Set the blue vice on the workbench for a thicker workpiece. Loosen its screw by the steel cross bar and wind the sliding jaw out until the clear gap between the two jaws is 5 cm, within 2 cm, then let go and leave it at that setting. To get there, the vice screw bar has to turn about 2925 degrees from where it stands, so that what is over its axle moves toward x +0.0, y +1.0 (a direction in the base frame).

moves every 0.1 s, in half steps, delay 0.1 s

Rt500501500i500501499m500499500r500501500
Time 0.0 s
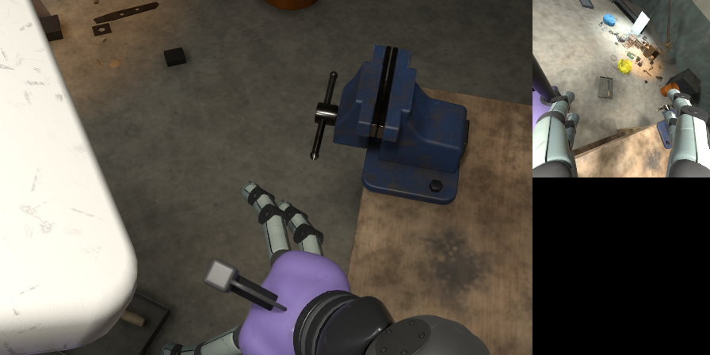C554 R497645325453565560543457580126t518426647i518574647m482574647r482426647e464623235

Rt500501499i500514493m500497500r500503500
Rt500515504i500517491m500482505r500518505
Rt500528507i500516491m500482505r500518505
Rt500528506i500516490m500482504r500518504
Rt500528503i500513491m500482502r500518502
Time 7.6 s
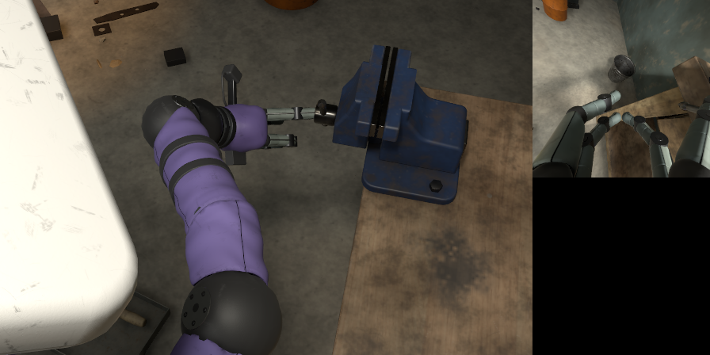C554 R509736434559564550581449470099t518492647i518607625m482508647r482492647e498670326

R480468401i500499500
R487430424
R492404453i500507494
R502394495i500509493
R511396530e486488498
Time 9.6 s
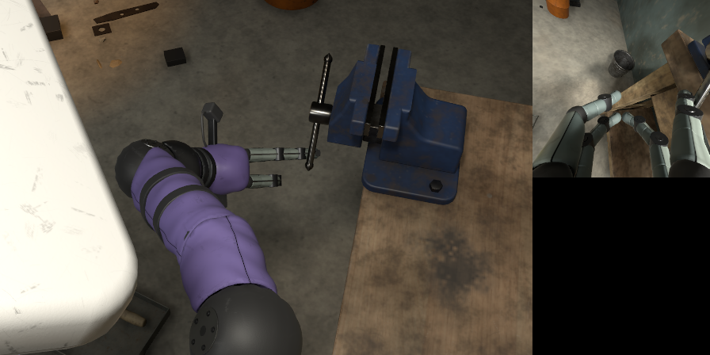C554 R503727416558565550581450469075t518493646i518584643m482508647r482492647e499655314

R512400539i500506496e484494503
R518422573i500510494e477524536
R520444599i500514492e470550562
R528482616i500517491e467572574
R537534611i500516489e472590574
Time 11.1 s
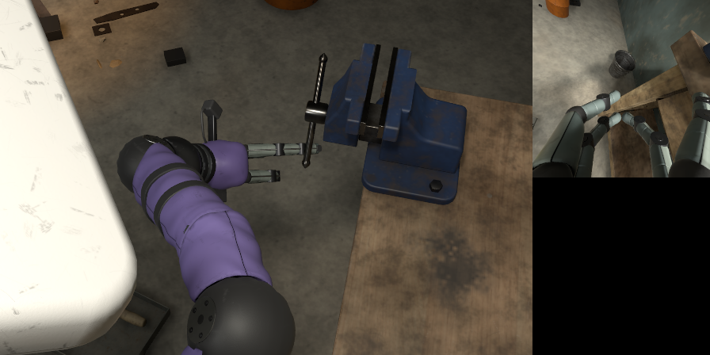C554 R503735421559564549581449469087t518492647i518594635m482508647r482492647e499662321

Ri500510492
R500498500i500511490
R498494496i500505495
R496472482i500505495
R493444468i500505495
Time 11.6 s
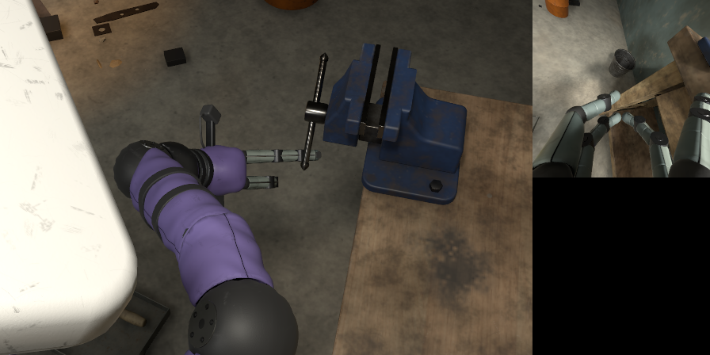C554 R503734420559564549581450468093t518491647i518600631m482508647r482492647e499660319

R493416477i500506495
R498400496i500506495
R507402532i500506495e487490497
R516416564i500506495e485520528
R519452589i500506495e476548554
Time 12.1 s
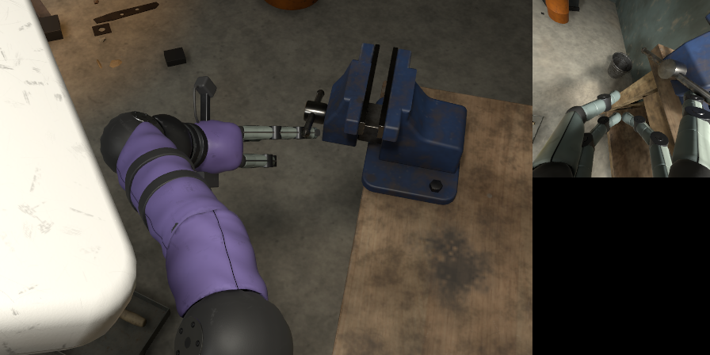C554 R502715418558565549581452467085t518491647i518592638m482508647r482492647e497653314

R518486600i500505495e468570571
R516530595i500505495
R512564579
R504590549i500501500
R500608518i500501500
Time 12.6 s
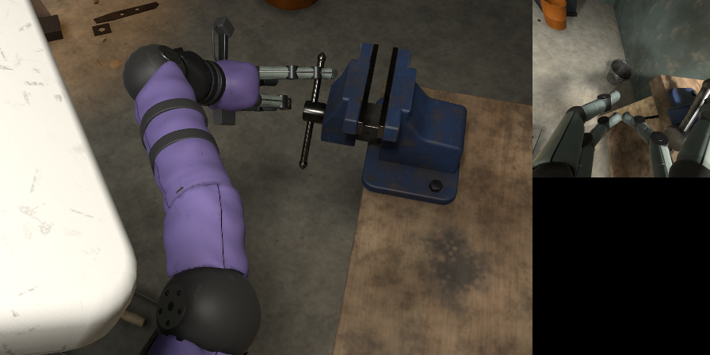C554 R507716442560564549580450466099t518491647i518607625m482508647r482492647e489673332

R488608479i500497503e528516497
R482594444i500490510e540488478
R478566415i500489511e541460462
R476530402i500493507e535440449
R478482406i500505495
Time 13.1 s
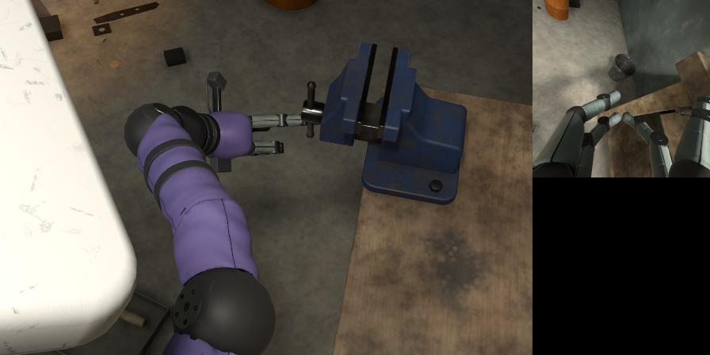C554 R504737430559564549580449470090t518492646i518598633m482508647r482492647e497667325

R480446418i500506495
R490416447i500506495
R497400479i500506495
R505400520i500506495
R513410554i500506495e485510519
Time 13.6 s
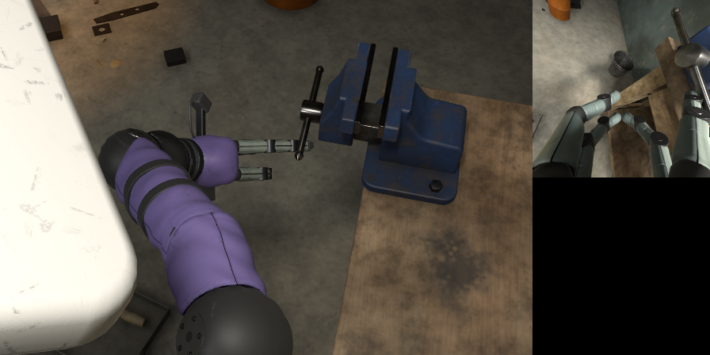C554 R500719417558565549581451468082t518491647i518590639m482508647r482492647e496653314

R517436585i500506495e481542547
R521470601i500510493e471566568
R517516598i500512490e467580574
R514554587i500509492
R509584560i500502497
